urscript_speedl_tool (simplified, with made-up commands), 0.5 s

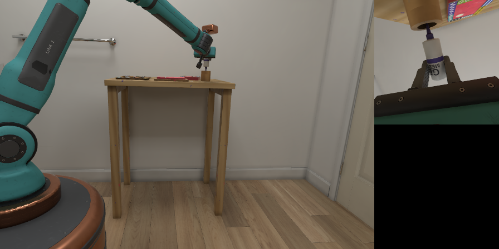R 108 -60 1401, 18 26 95, -98 0 19, 30. Camera 869, 1 23 97, 100 -3 0

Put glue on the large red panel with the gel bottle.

speedl(in_tool([0.055, -0.001, 0.015, -0.02, 0.00, 0.00]), a=5)
rq_move(134)
